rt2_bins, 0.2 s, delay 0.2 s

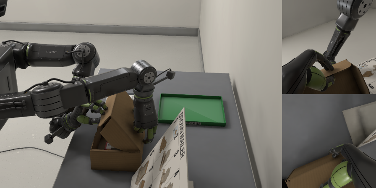R 593 -72 952, -34 54 -77, 44 -63 -64, 96, tips 15 -10 124, 23 104 125, 3 100 126, -10 40 66, -22 39 60. L 468 -108 1005, 92 -38 4, 4 0 -100, 16, tips 16 -35 123, 23 -61 124, 7 -71 125, -10 -40 62, -22 -40 56. Base. Camera 680 -1327 1723, -6 89 -46, 100 8 1

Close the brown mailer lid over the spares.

0 122 130 126 129 113 128 1 128 128 128 128 128 128 129 129 127 128 128 128 128 128 128 116 127 122 128 159 129 191 128 137 129 129 121 129 128 124 129 128 128 130 129 130 131 128 128 128
